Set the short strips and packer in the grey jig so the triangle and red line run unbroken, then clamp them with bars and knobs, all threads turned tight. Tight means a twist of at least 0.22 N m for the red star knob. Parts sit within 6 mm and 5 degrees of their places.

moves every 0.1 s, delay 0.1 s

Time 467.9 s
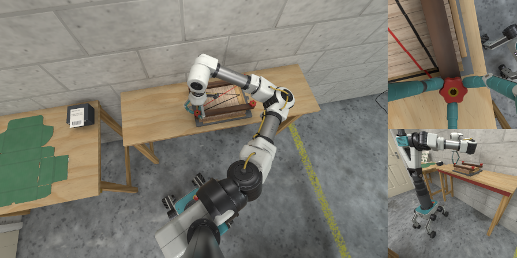C570 R503721356500600500429500429029t500480698i519511698m481511699e588673344 E466569

R499498497500547500500
hold
hold
hold
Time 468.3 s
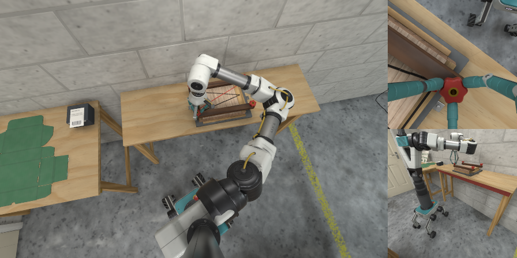C570 R503721356500600500404500474029t500480698i519511698m481511699e587673343 E466569

Rt500540482i448469468m553472469
Rt500531488i459476479m541478479
Rt500511497i485491495m515492495
Rt500499500i500500501m499500500
R498498497501497499500t500499500i501501500m499500500
R499498498501495499500t500499500i501501500m499501500
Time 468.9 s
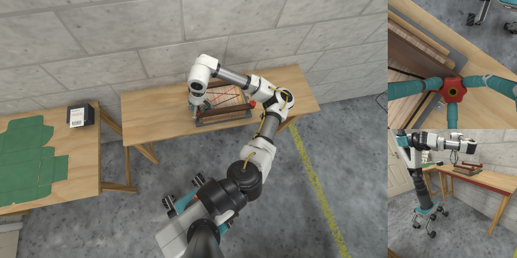C570 R503721356500600500404500473034t500477698i520512699m479512699e587673344 E466569

R499499498500489500500t500499500i502501500m499501500
R499498498500481500500t500498499i503502500m498502500
R500498499500463500500
R500498499500446500500
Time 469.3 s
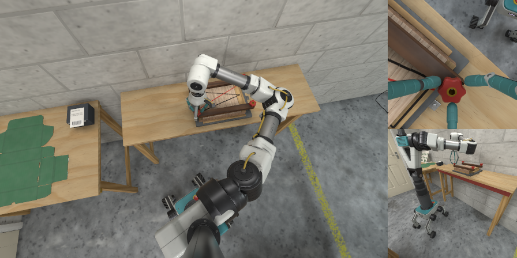C570 R503720355500600500409500458039t500475698i523514699m477513699e587673344 E466569

R500499499500435500500t500499501m499501500
R500499498500431500500t500498501i501500500m499501500e505496498
R499499498500430500500t500498501
R499499499501430500500t500498501
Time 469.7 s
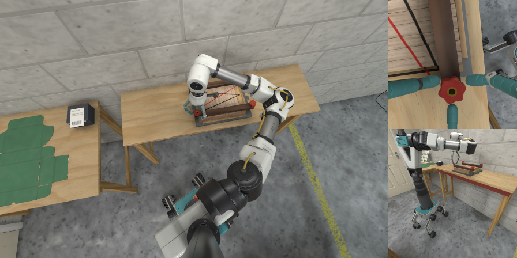C570 R503720356500600500474500403043t500473699i524514699m475514699e587673344 E466569

R499499499500430500500m499500500
R500499499500430500500i501501500
R500498498500430500500t500499500
R500498498500430500500
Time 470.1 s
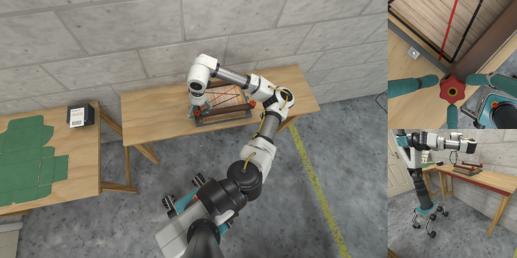C570 R503721356500600500546500411045t500471699i525515699m475514699e587673344 E466569

R500498498500430500500
R499499499500430500500
R499499499500430500500
R499499499500430501500e505495498
